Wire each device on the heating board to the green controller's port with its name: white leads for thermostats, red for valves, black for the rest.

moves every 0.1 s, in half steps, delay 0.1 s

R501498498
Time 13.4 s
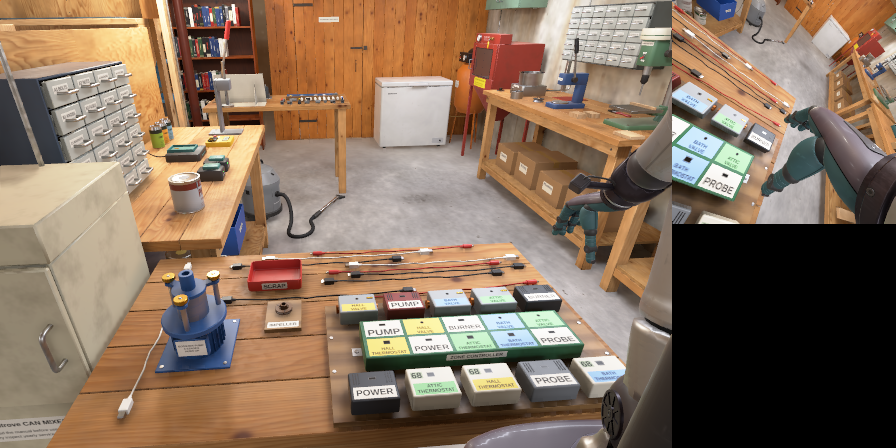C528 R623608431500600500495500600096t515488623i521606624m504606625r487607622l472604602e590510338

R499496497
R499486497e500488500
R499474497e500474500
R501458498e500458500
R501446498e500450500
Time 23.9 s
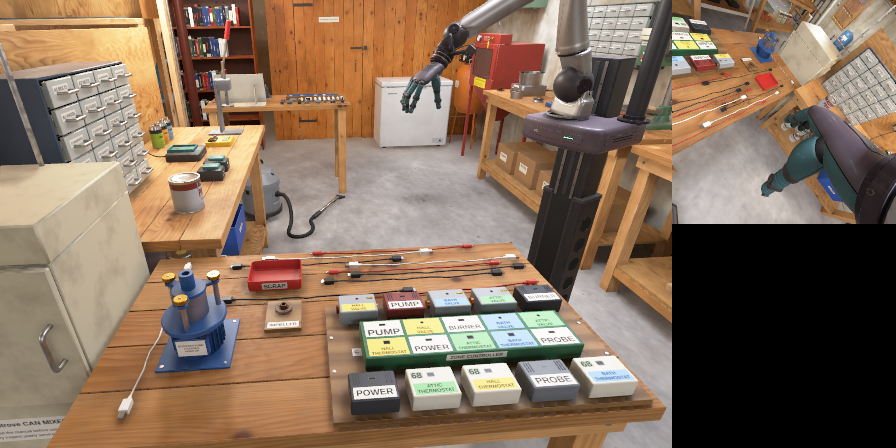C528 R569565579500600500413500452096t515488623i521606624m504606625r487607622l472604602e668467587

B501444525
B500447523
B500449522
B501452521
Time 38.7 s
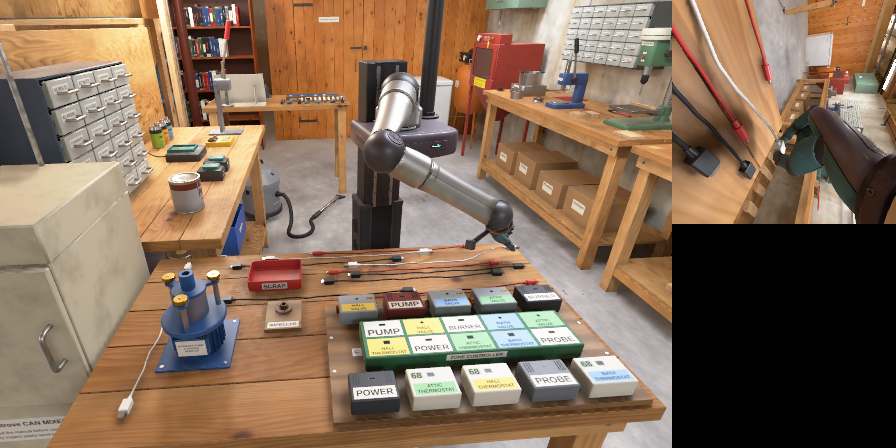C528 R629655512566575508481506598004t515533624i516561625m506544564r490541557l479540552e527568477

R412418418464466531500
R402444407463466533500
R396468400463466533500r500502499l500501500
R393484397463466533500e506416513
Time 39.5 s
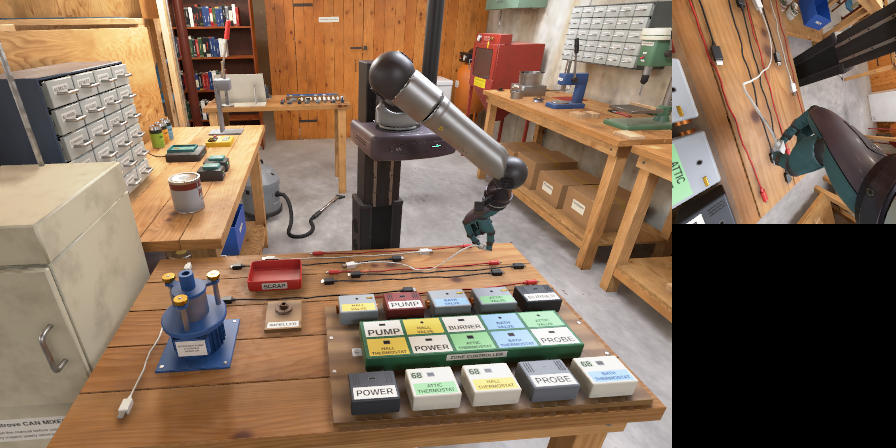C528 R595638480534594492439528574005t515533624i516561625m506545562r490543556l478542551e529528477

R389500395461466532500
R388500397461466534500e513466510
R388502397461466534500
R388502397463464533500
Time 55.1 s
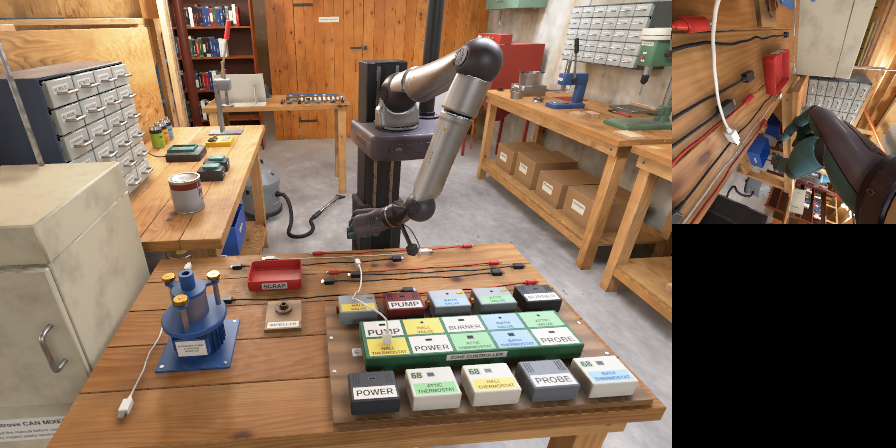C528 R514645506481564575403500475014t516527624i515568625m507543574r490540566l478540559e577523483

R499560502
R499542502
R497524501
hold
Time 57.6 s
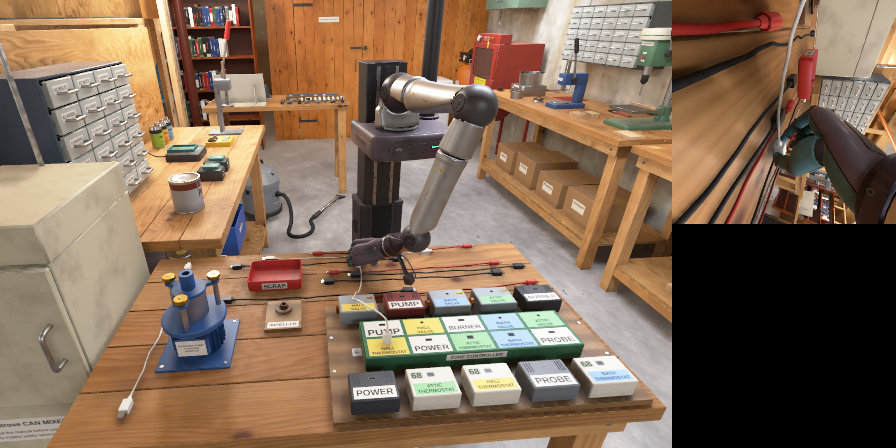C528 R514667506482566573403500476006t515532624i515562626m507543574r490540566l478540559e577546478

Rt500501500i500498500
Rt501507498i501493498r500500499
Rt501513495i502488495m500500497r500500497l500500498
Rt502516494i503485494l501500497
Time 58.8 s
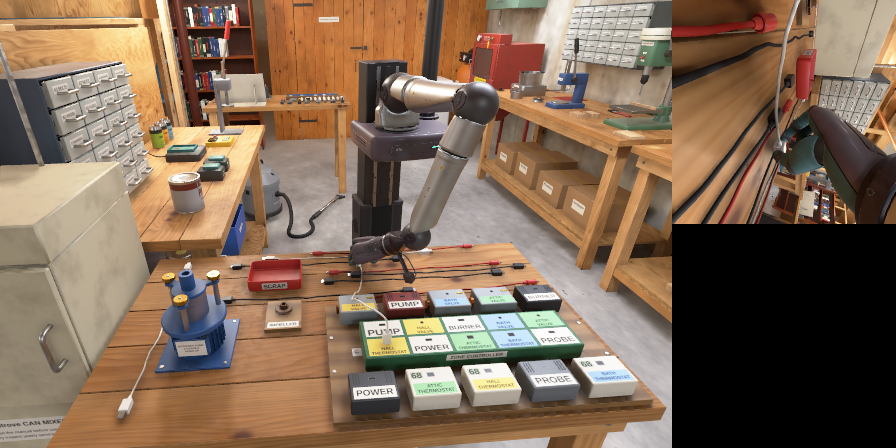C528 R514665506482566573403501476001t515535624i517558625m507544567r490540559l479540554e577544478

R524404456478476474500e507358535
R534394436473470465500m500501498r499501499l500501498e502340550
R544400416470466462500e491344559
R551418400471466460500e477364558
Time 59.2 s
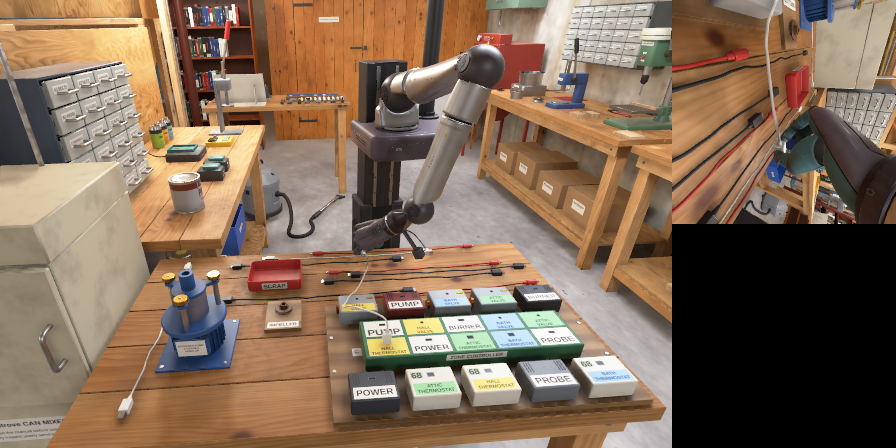C528 R518651499484576563407510464001t515535624i517558625m507544564r490541557l478541552e578523483

R555442389469466460500t503516495m500501499r500501499l500501499
R559464379469466460500
R560480376469464460500
R563490374470464458500
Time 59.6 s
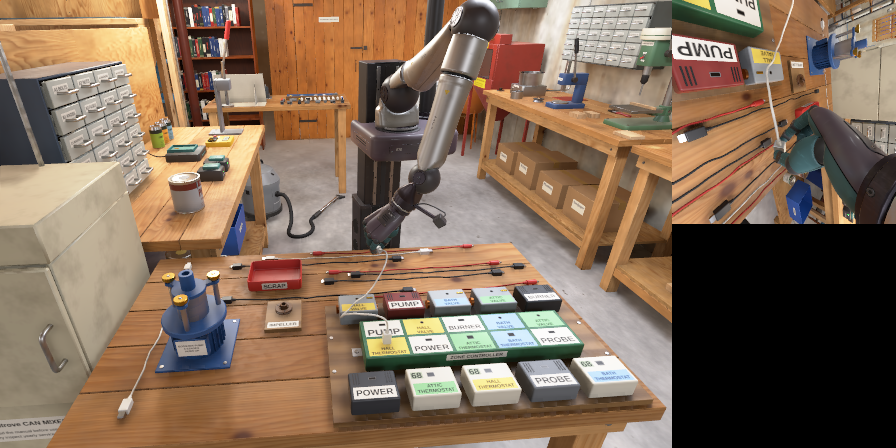C528 R527640480492589546420522444002t515535624i517558625m507545563r490542556l478542551e574503492

R563496374468464457500
R561498374468466457500
R559498373467466459500
R560498371467466459500
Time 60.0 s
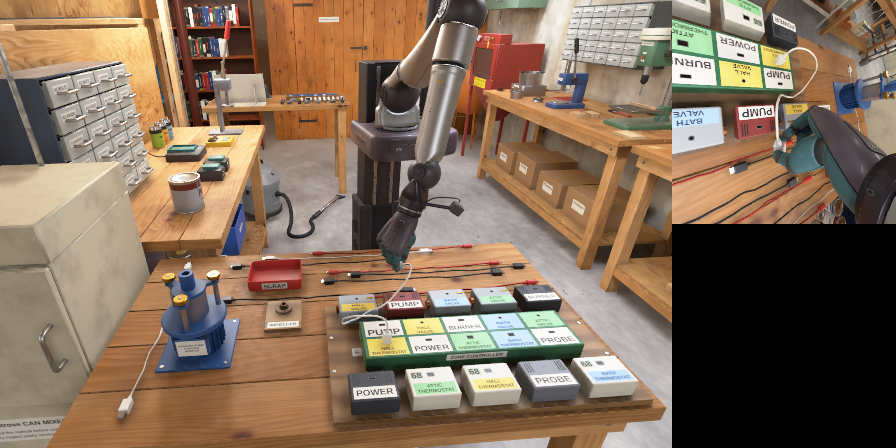C528 R538639460505595531438527426002t516535624i517558625m507545563r490542556l478542550e566499492

R560498371467466459500e416526467
R562500372468466457500e403538463
R561500374468464457500e393552461
R559502373468464457500e386568461
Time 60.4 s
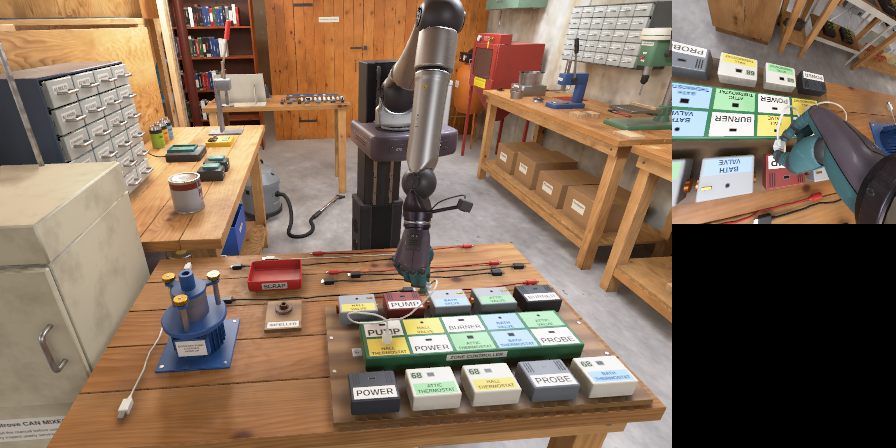C528 R550639434526596514464523409002t516535624i517558625m507545563r490542556l478542550e553502487

R560502371468466457500e395584462
R559502368468466457500e417602460
R559504375470468458500
R554506386472470463500t501516495r500501500
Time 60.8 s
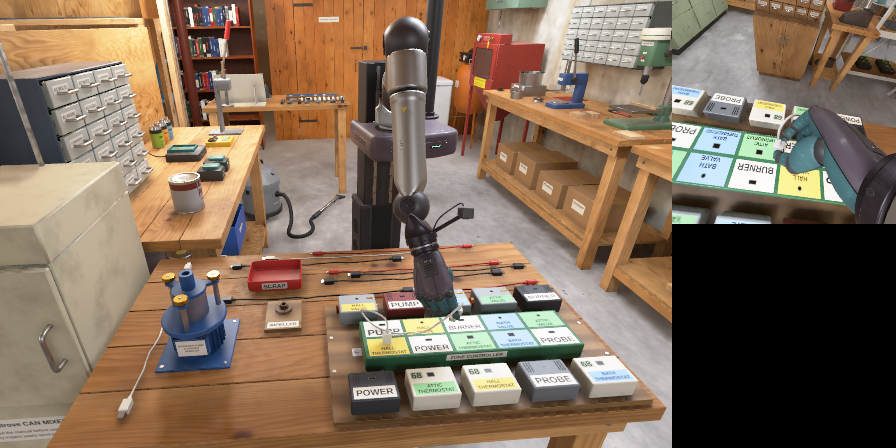C528 R562638411546588505489511401002t516535624i517558625m507545563r490542556l478542550e535515481

R545516408478476470500
R533530434483484478500
R520540461491490486500
R509542482
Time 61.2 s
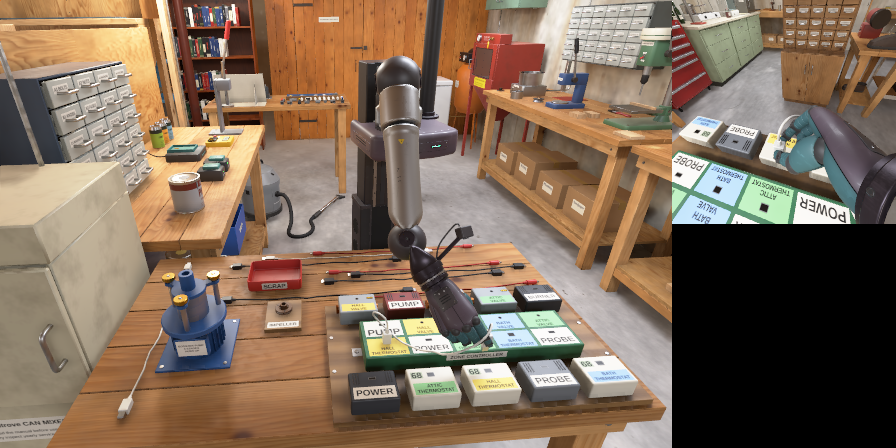C528 R569639395561580502505498400002t515535624i517559625m507545563r490543556l478542550e533533475

R504532495
hold
R501506503498502499500
R500500500
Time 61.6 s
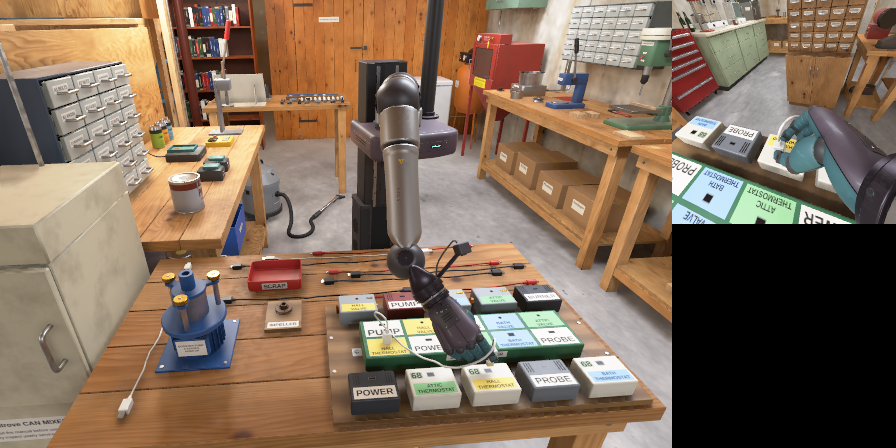C528 R572646391564577502508496400002t515535624i517559625m507545563r490543556l478542550e533542474

hold
hold
hold
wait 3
R501498503
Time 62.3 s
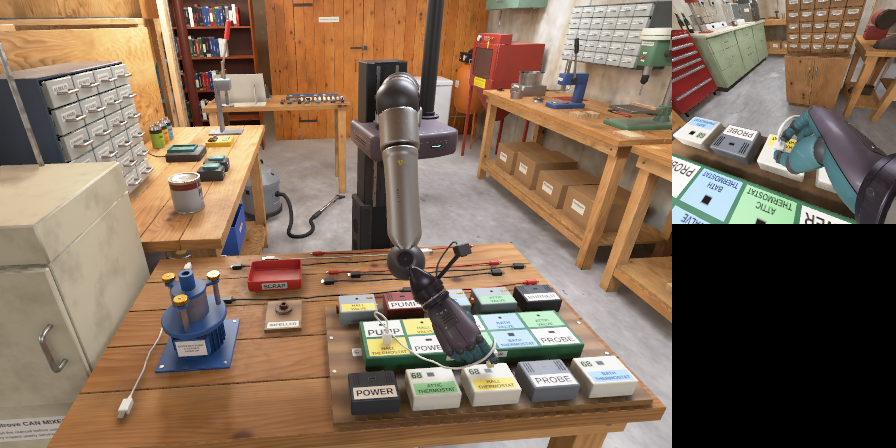C528 R572646391564577501507495400002t515535624i517559625m507545563r490543556l478542550e533542474

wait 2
R500502504501508503500
R500508504503514503500
R500512504503514503500
R500514504
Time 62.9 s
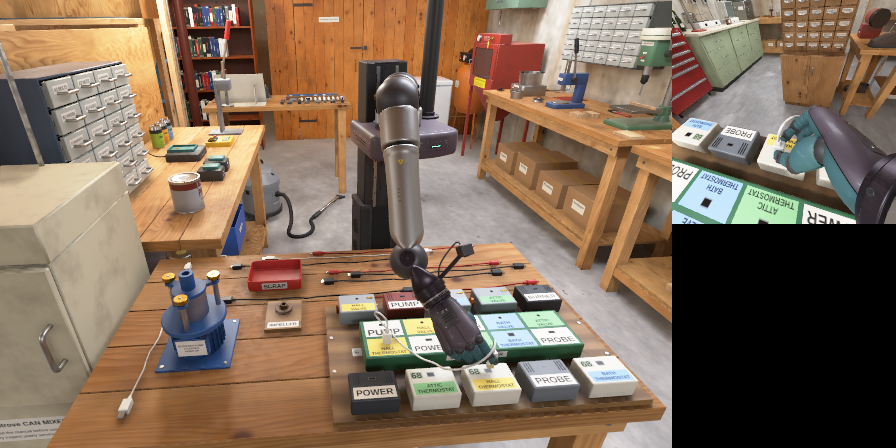C528 R572647391563577498502496400002t515535624i517559625m507545563r490543556l478542550e533541474

R499514502
R499516502
hold
R501506503
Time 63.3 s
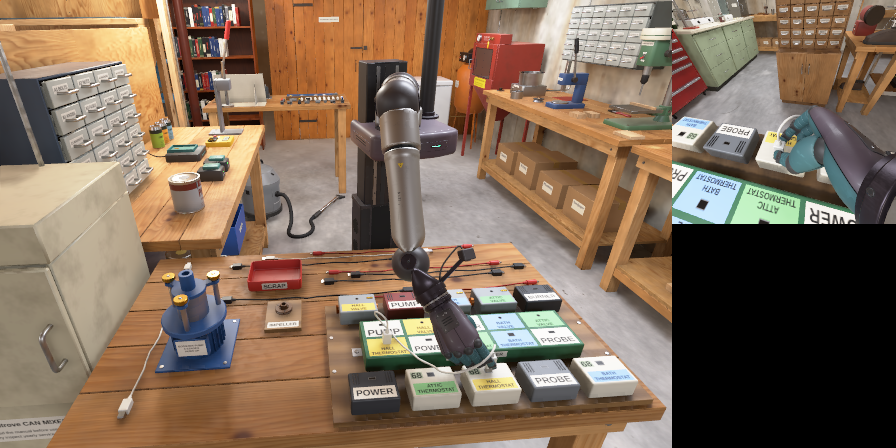C528 R572650391563578497500496400002t515535624i517558625m507545563r490543556l478542550e533543474

hold
R501502503
hold
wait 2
Rt503525490i504475489m500499501l501500501
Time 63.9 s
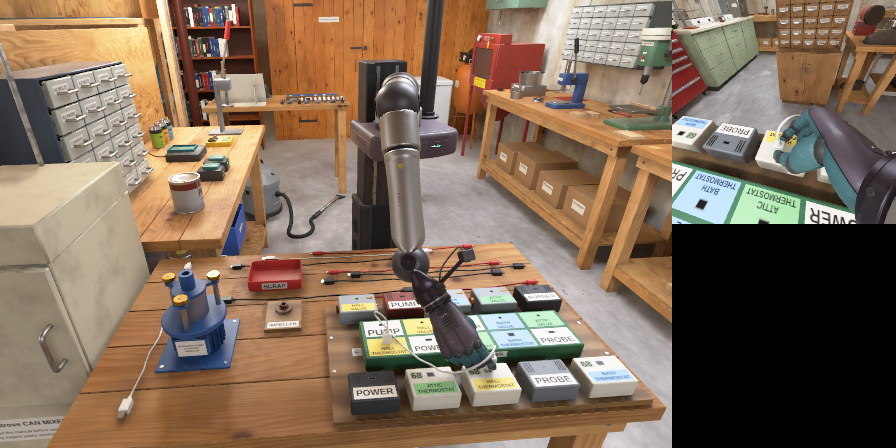C528 R572650391563578497500496400002t515535624i517558625m507545563r490543556l478542550e533543474

R499502502498500499500t504535482i506465481
R499510504t505536481i507465480
R498518506498502499500
R499524508500510500500i507465480m500501499
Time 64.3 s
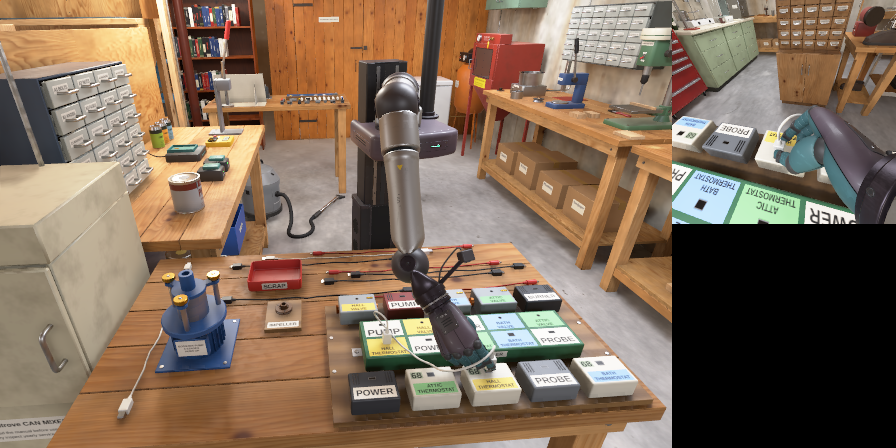C528 R572651391563577497500496400000t515536624i516558625m507544563r490543556l479542551e532544474

R499526508499518502500i507464480
R500528511499522502500e480514503
R501526509502518501500e480516503
R500522506502500501500e480526501
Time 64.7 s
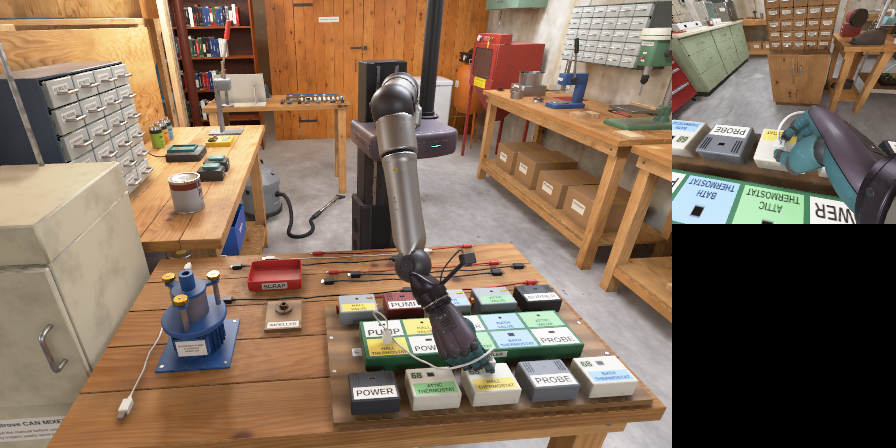C528 R571653391563577490491494401000t516537624i517559626m507545563r490543556l479542551e530545474

R499520502502478501500
R498522499501462503500
R500522500503458503500
R501512503503480503500
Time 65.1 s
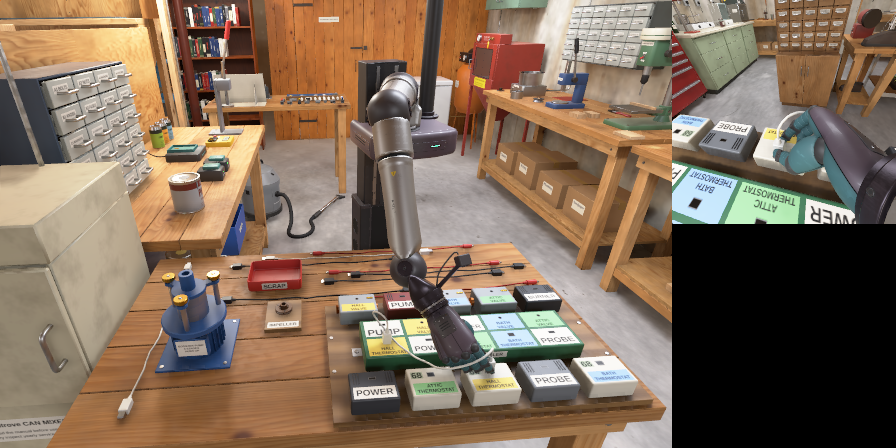C528 R571653391564577495500494400000t517536624i517558626m507545563r490543556l479542551e529548474

R502502505504504501500
R504496506502518501500
R502494505502516501500
R503494503502510501500
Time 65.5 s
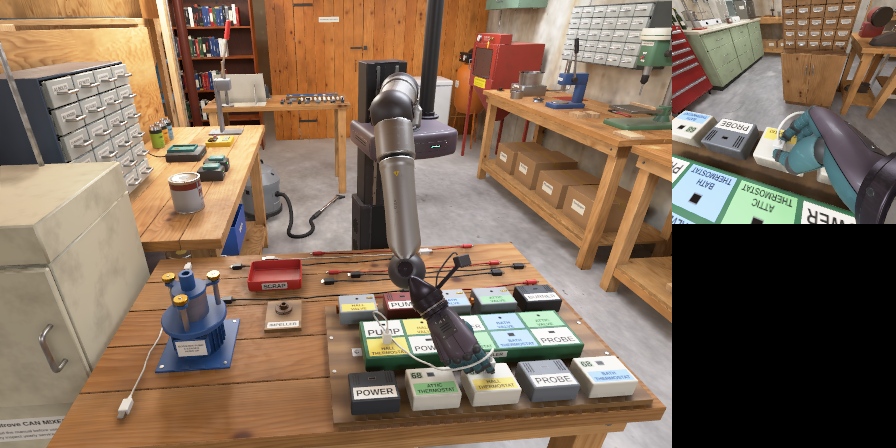C528 R571653391563577498503495400001t517536624i517558625m507545562r490543556l479542551e530548474

hold
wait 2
Rt503533484i506467482m500500501
Rt502517493i503482492m500498504r500498503l501499503
Rt500498500i500502499m499499506r500498507l501497505
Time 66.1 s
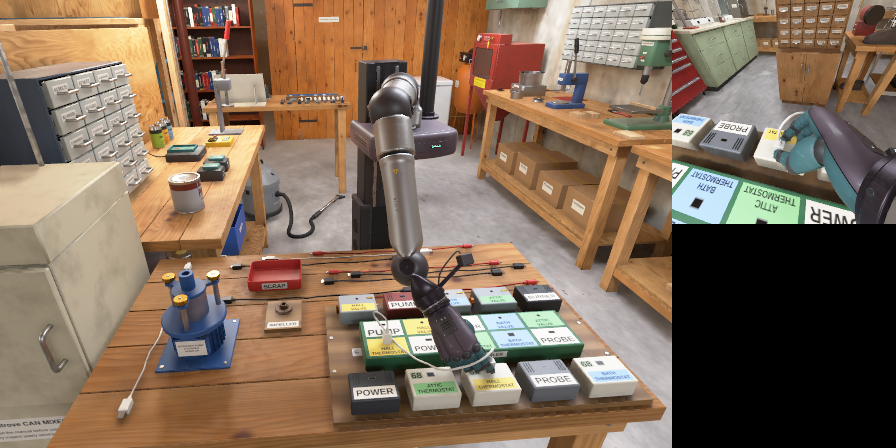C528 R571652391563578497500496400001t516536624i516558626m507545563r490543556l479542551e529546474

Rt500491501i499509500m499499506r500498508l500498504
Rt499490501i498510500m500500504
Rt500491500i498509500m500500502r500499503l500500502
Rt500497500i499506500m500500502r500500502
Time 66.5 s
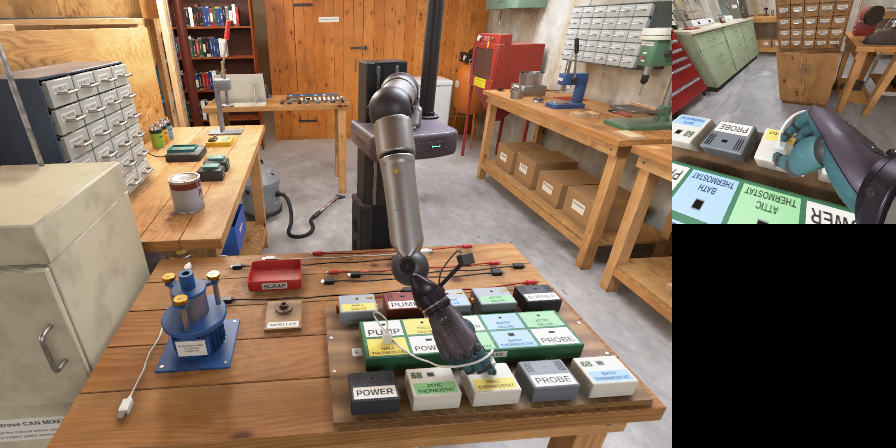C528 R572652391563577497500496400010t515529625i516565625m506544569r490541564l479540556e529546474

Ri499503500m500500502
Rm500500502l500500502
Rt500501500m500500502
R492490503i500499500m500500502
R481474503i500498500m500500502l500500501
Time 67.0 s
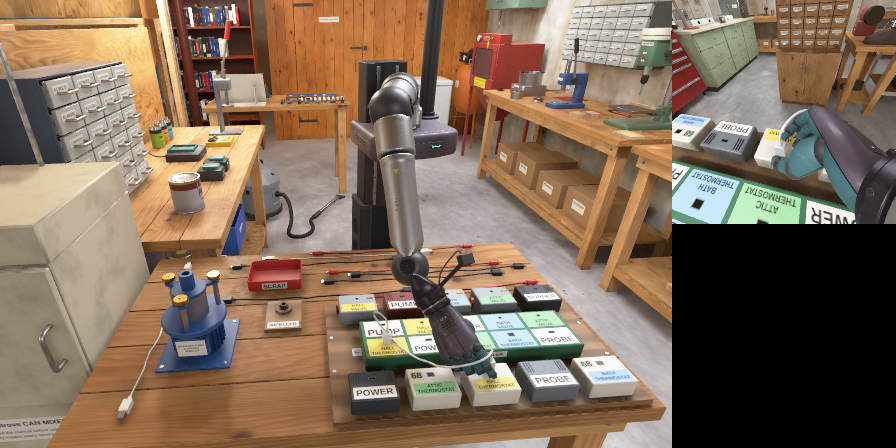C528 R572652391563578497500496400016t515526625i514571625m506544572r490541566l478539559e529546474

R465448507499500504500i500497500e477450510
R452420517499500508500
R442398533500500517500i501498500
R437384550499498525500i501498500
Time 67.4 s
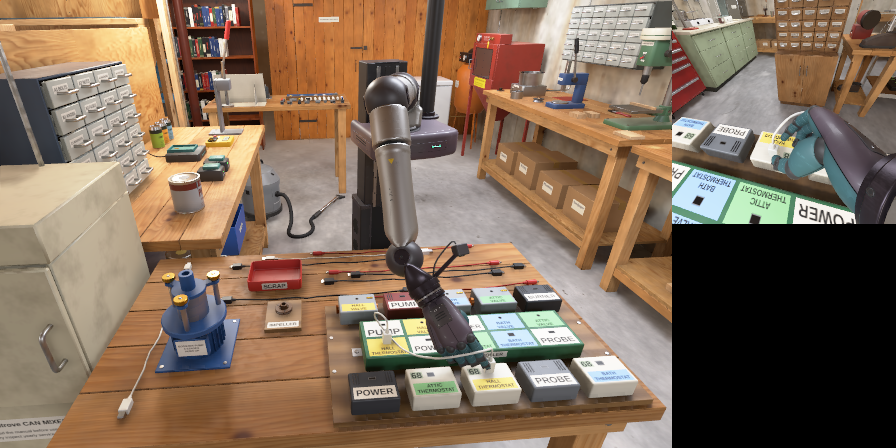C528 R567645392562579496500495400014t515526624i515568625m507543574r490541566l478539559e526539476

R430388567498498532500
R423402585499498536500i500499500
R413426599500498537500
R404452610500498537500
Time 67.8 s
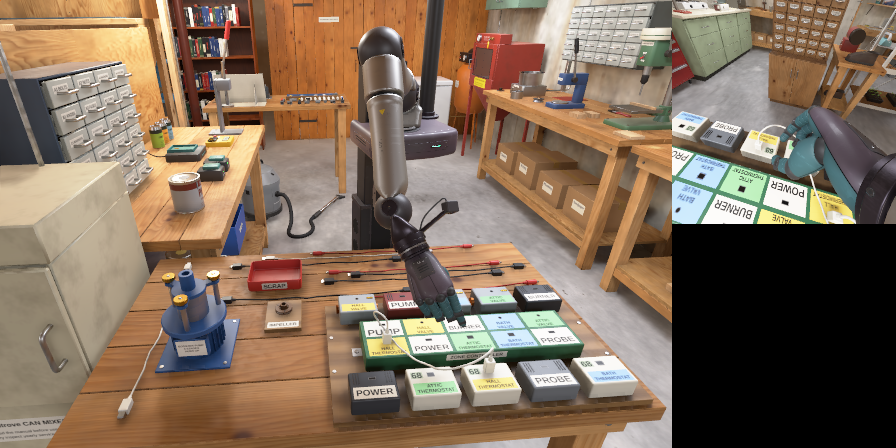C528 R555627401548588495501494400014t515526624i516567625m507544574r490541566l478539559e523514484

R400474615500498537500
R397490618499498536500
R397496618499496536500
R398500616499498536500
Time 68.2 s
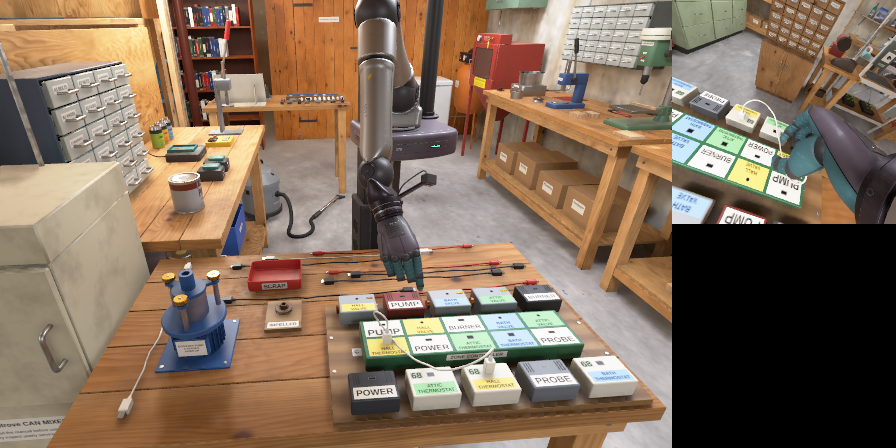C528 R537621420528596495503494400014t515526624i515567625m507544574r490541566l478539559e522498494

R398500616500498537500
R398500616500498537500
R398498616500498537500
R398498614499498536500
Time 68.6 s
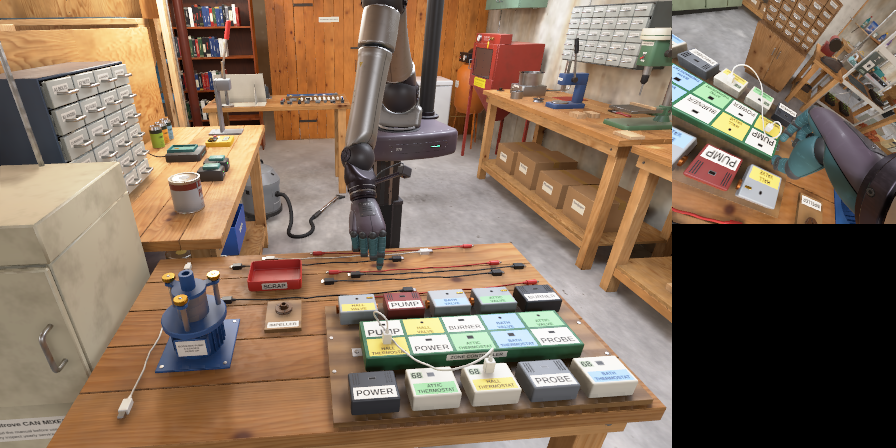C528 R519621440507600495506494400014t515526624i515567625m507544574r490541566l478539559e527490500

R398500614499498536500
R396500614499498536500
R396500616499498536500
R396500616499500536500
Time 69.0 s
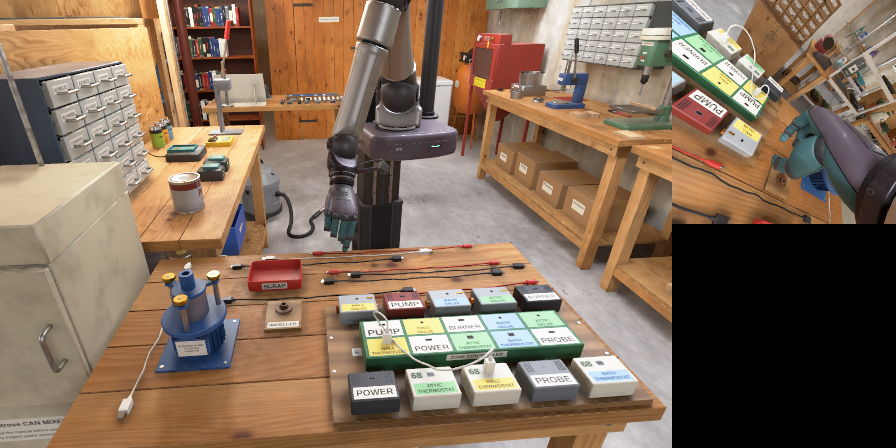C528 R501621459486599494508495400014t515526624i515567625m507544574r490541566l478539559e529488501

R396502616500500537500
R398502616500500539500
R398504616500498539500
R398506616499498536500
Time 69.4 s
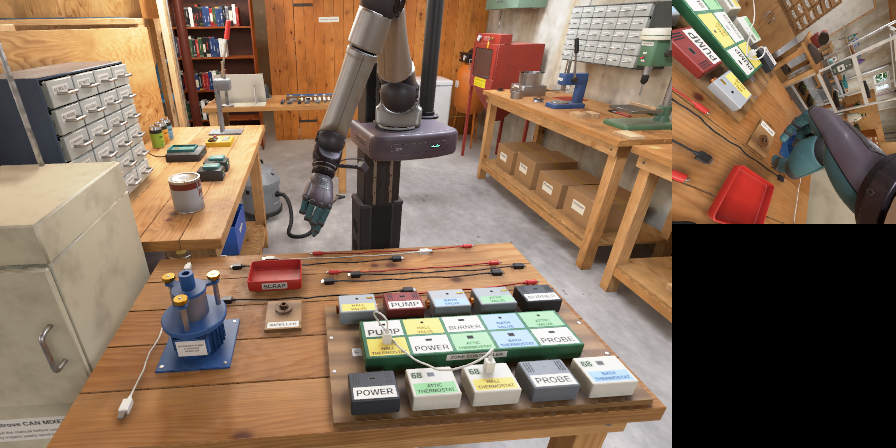C528 R482621479465593493509496401014t515526624i515567625m507544574r490541566l478539559e524491500

R399520613499498536500
R402540610499498536500
R411566600499498536500
R421592591499498536500
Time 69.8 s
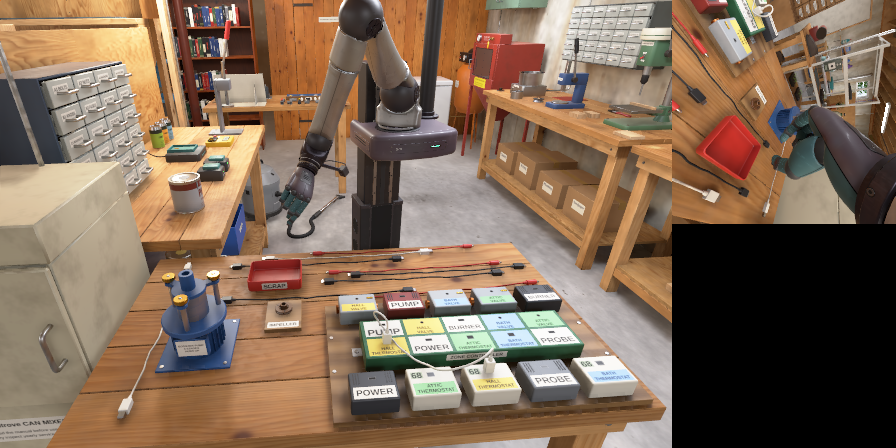C528 R464624498446584492511497401014t515526624i515567625m507544574r490541566l478539559e511503496

R433606577499500536500
R446610565497500533500
R461602549498500527500
R475590535499500519500
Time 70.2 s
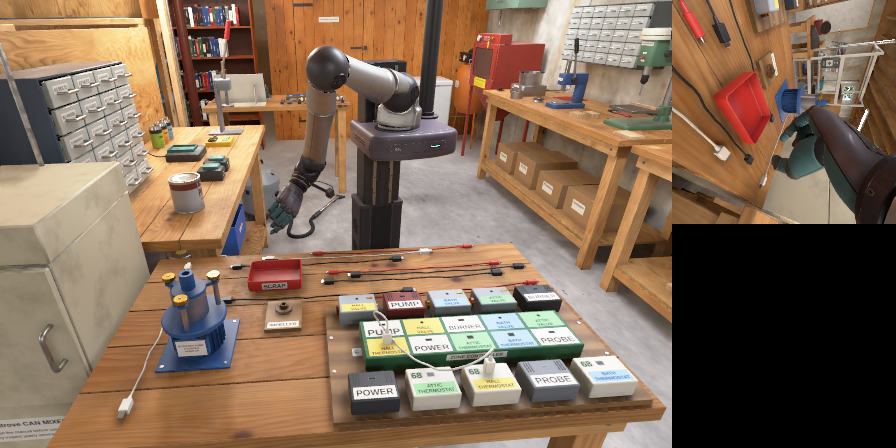C528 R451640511430571491512499401014t515526624i515567625m507544574r490541566l478539559e493530494

R487572521500500511500
R496554509
R499534504
hold
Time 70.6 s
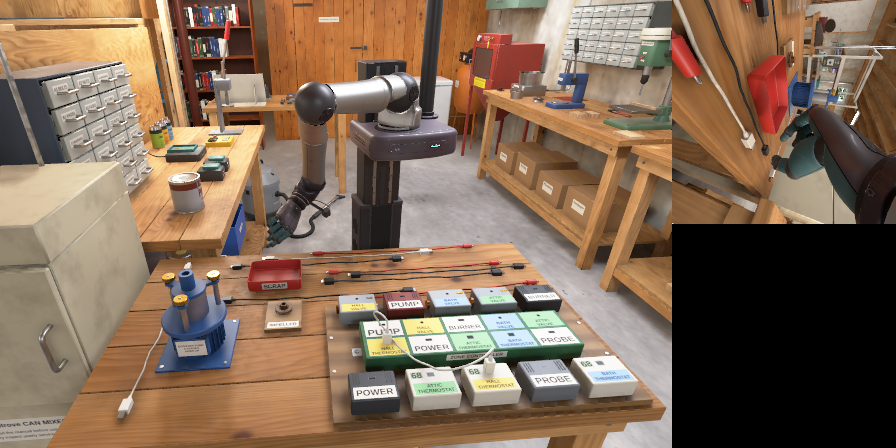C528 R447653516424565490513500401014t515526624i515567625m507544574r490541566l478539559e486547497

R502506501
hold
hold
hold
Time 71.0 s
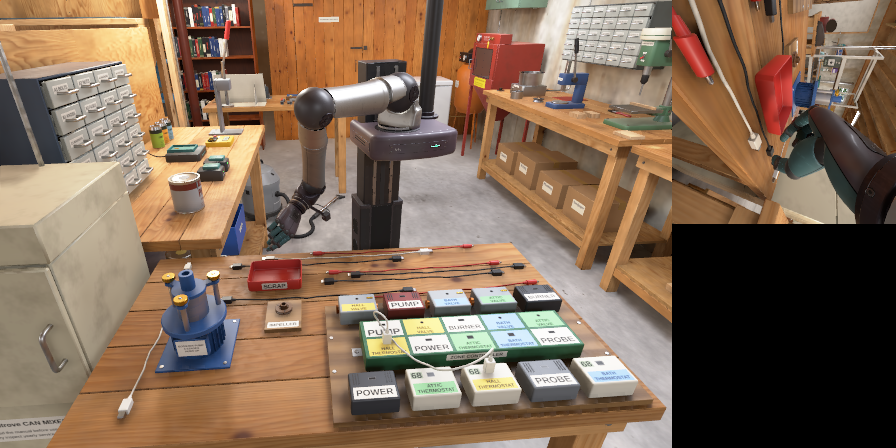C528 R447656516424565490513500401014t515526624i515567625m507544574r490541566l478539559e486549497

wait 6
R503520499
R503542499502500501500
R503556499
R502552501
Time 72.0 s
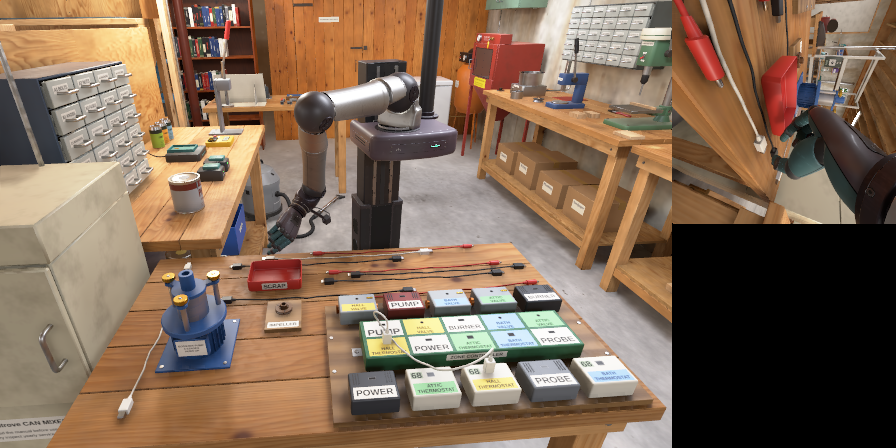C528 R447660516424565491513500401014t515526624i515567625m507544574r490541566l478539559e486552497

R502540501
R502526501
hold
R501504503
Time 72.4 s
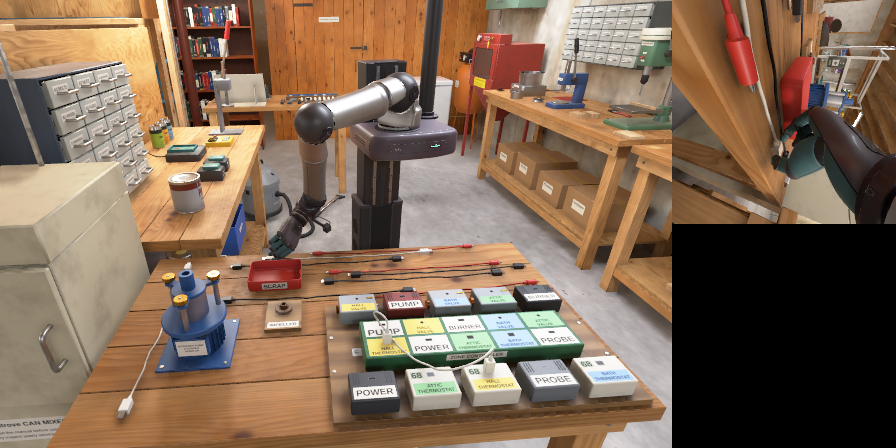C528 R447667516424564491513501401014t515526624i515567625m507544574r490541566l478539559e485558498

hold
hold
hold
Rt500505500i500495500
hold
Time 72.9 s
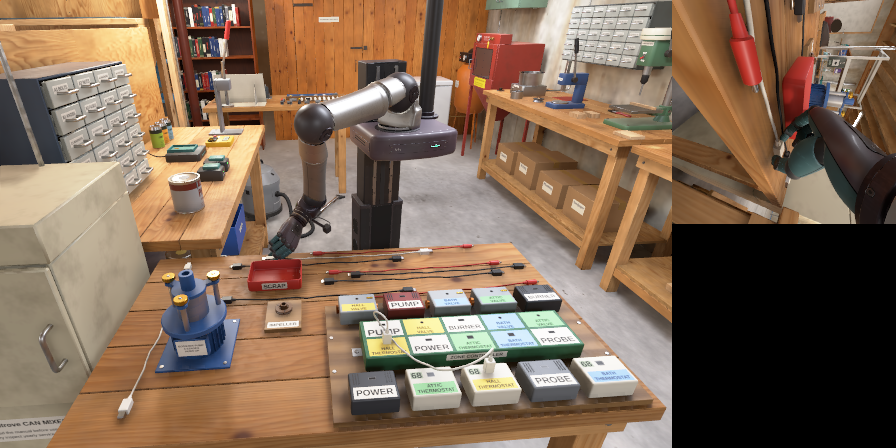C528 R447667516424564491513501401014t515526624i515567625m507544574r490541566l478539559e485559498

Rt500505500i500495500
Rt500505500i500495500
Rt500505500i501494500
Rt500505498i501494498r500500499
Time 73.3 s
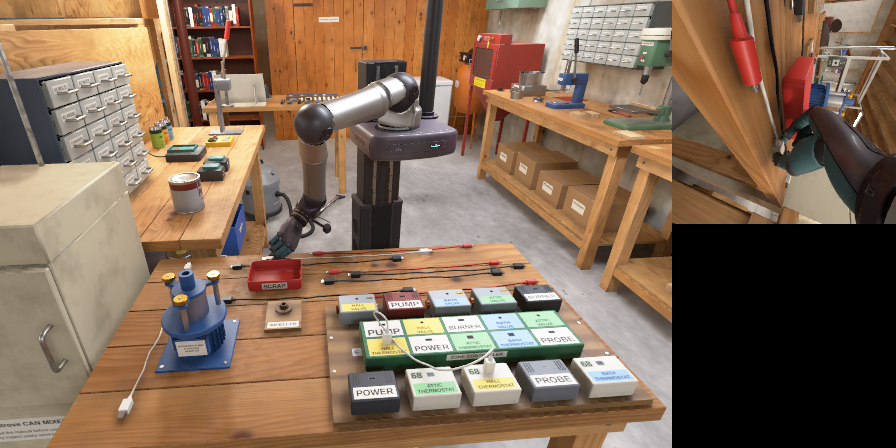C528 R447667516424564491513501401006t515531625i515562626m507544574r490541566l478539559e485559498

Rt501511496i502489496m500500497r500500497l501500498
Rt501516494i502485493
Rt502516495i502486495m500500497r500500497l501501497
Rt502516495i503485495m500500497r500500497
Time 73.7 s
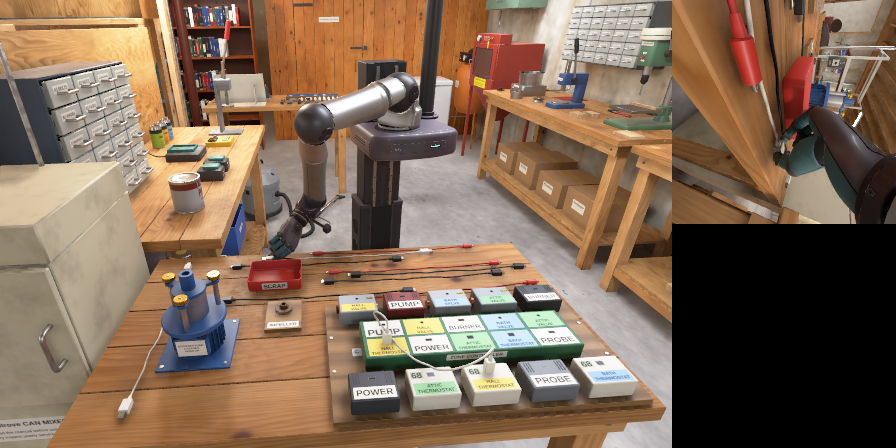C528 R447667516424564491513501401004t515532624i516560625m507544571r490541564l479539558e485559498

Rm500500497r500500497l500500498
R502496501i502485495m500500497r500500497l500500498
R502492501
R503478499498500499500m500500497r500500497l500501498
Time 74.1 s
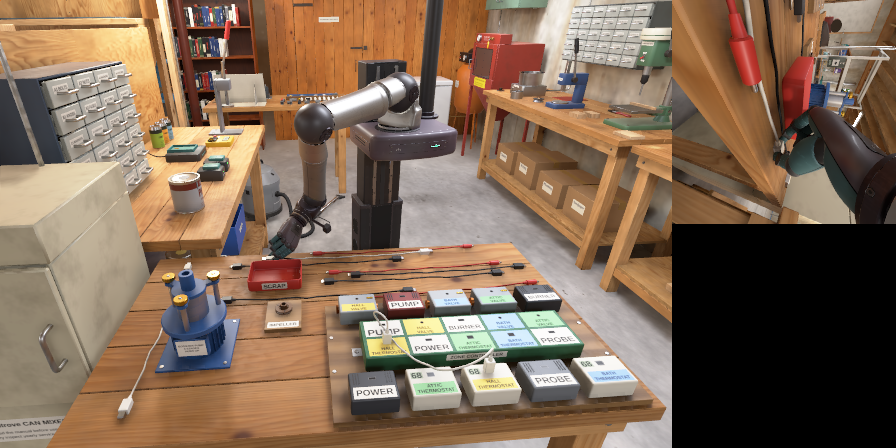C528 R447667516424564491513501401004t515533624i516560625m507544568r490540560l479540555e485559498

R505458498497502497500
R519432486491510490500m500500497r500501497l500501498
R535410473485516483500
R555396455477524476500m500501498l500501498
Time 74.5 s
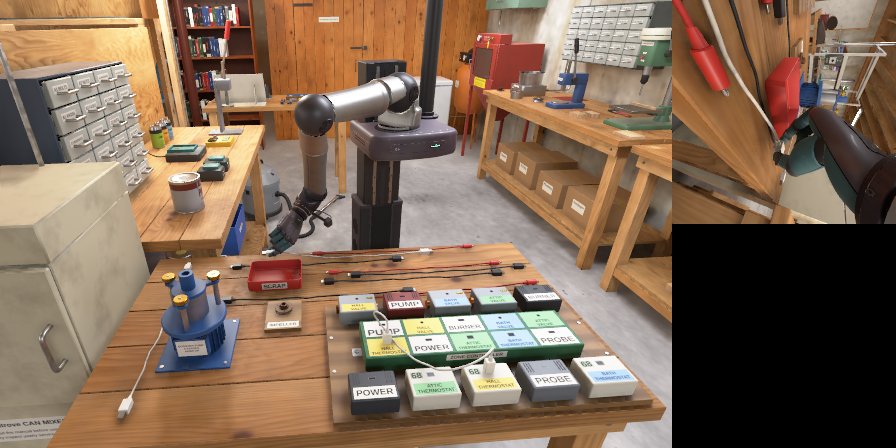C528 R449659514426567491510498400004t515533624i516560625m507544565r490541557l478541553e486553497

R572394443473528470500m500501498r499501499
R588408430470532467500
R600428422471532465500
R610454413470532467500
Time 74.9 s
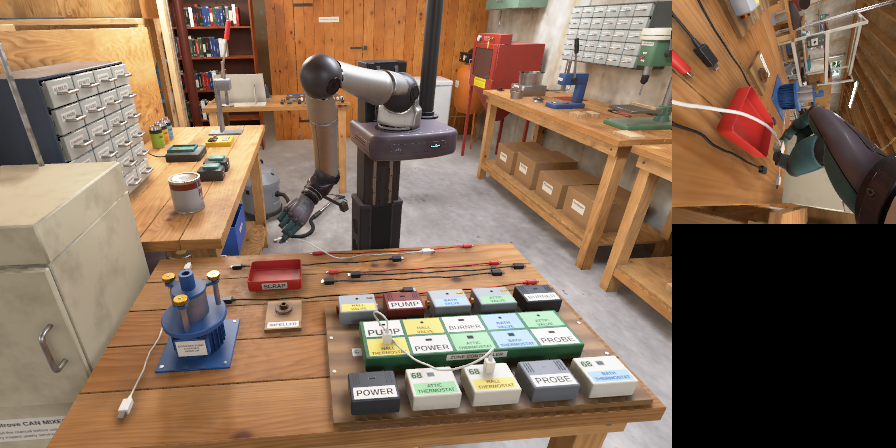C528 R461643504437577492491482402005t515533624i516560625m507545563r490542556l478542551e491531496

R615474410470530467500
R616490409470530467500
R616494409471530465500e527482491
R616498409471532465500e524492488
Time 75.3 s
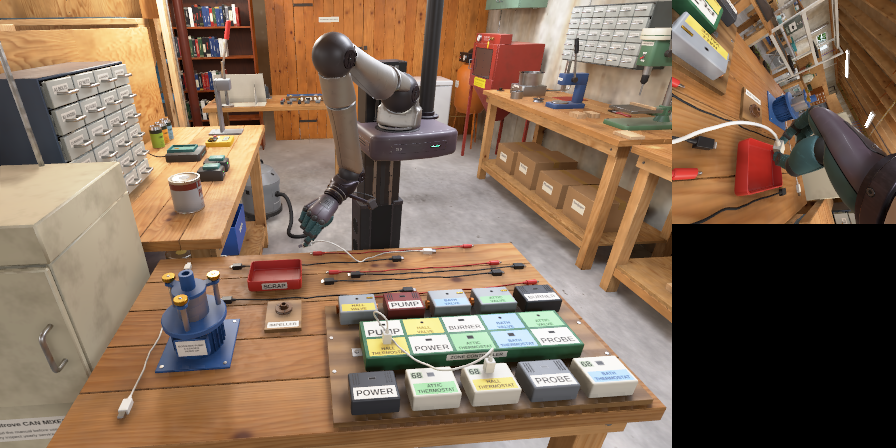C528 R479639490450586488471471409005t515533624i516560625m507545563r490542556l478542551e498520494

R616498409471532465500e523500486
R616498409470530467500e523510479
R616498409470530467500
R617498411471530465500
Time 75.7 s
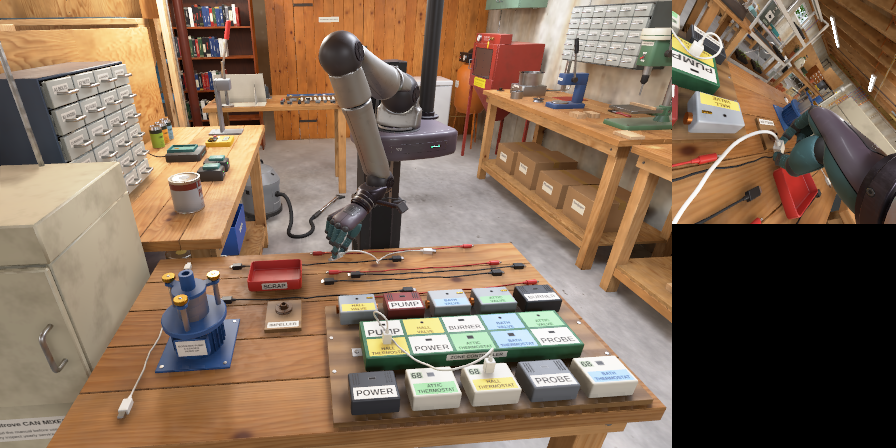C528 R501639472467592479446464424005t515533624i516560625m507545563r490542556l478542551e502519491

R617498411471532465500
R617498411471532465500e526540472
R617498411470532467500
R615498410470530467500
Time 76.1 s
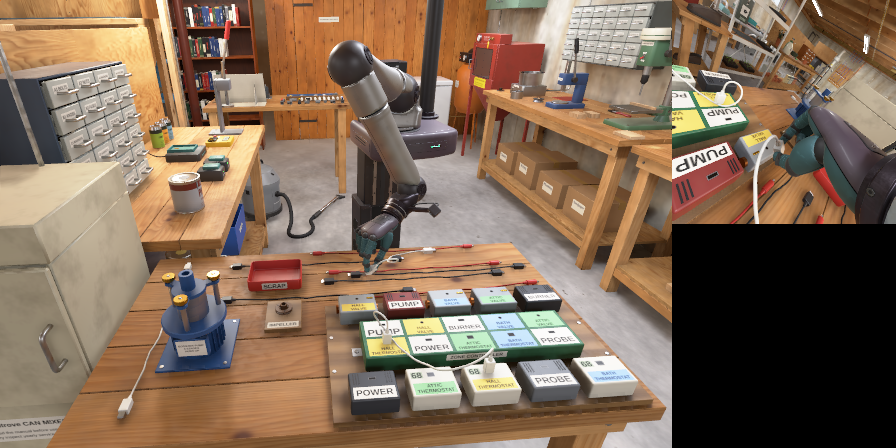C528 R522639455481593468426465443005t515533624i516560625m507545563r490542556l478542551e507524487

R615500410470530467500
R617500411471532465500e543560468
R617500411471532465500e549564468
R617500411471532465500e558566469
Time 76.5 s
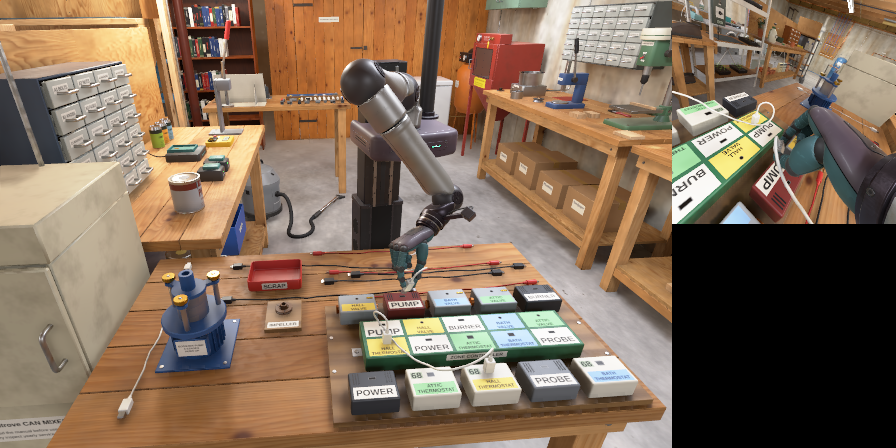C528 R543639439492589455411473464005t515533624i516560625m507545563r490542556l478542551e514533481

R615500412470530467500e563564471
R607502420472528467500
R595506428474524473500
R574518445480518479500
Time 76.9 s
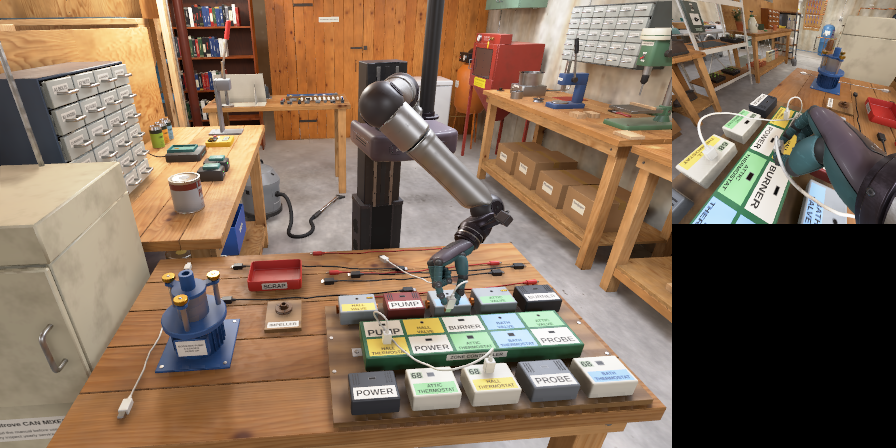C528 R562639423499581441402487484005t515533624i516560625m507545563r490542556l478542551e524544476

R552532462488512487500
R527538481495506491500
R511534494
R500522500
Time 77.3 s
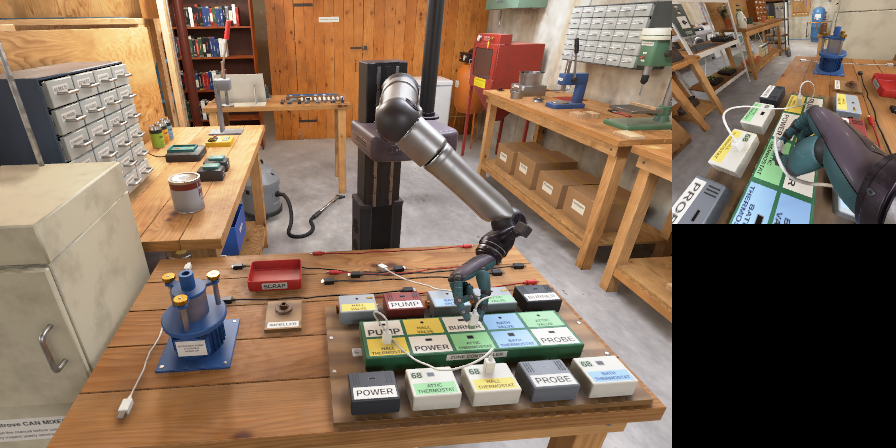C528 R571644416501577436400494492005t515533624i516560625m507545563r490542556l478542551e533552474

R497510501498500499500
hold
hold
hold
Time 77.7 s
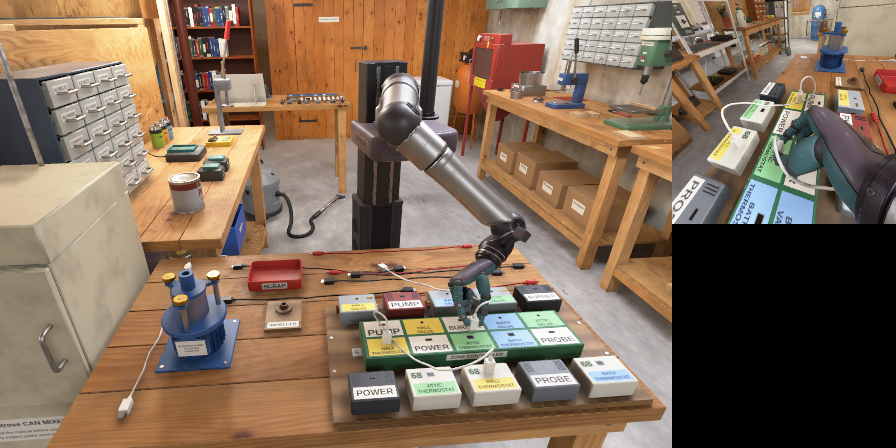C528 R571646416501576435400495492005t515533624i516560625m507545563r490542556l478542551e534554474

hold
hold
hold
hold
R497498503
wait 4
R500504500503504499500
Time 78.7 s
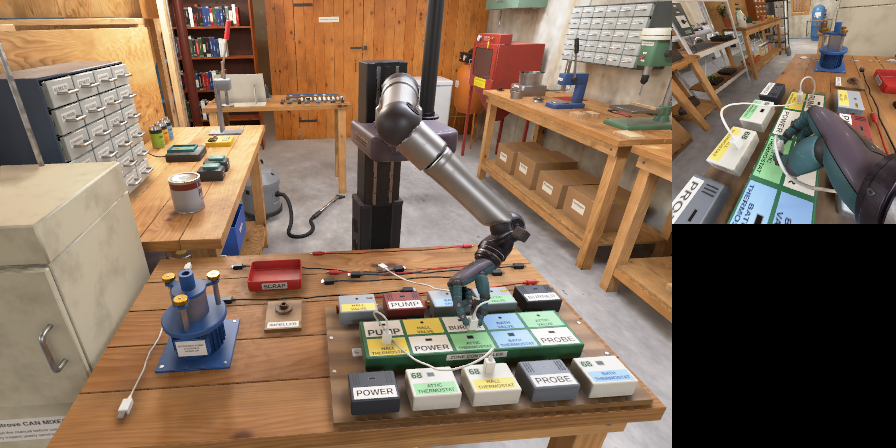C528 R571646416501576435400495492005t515533624i516560625m507545563r490542556l478542551e533554474

R498508499503508499500
R498512499503508499500
R498512499
R499514502
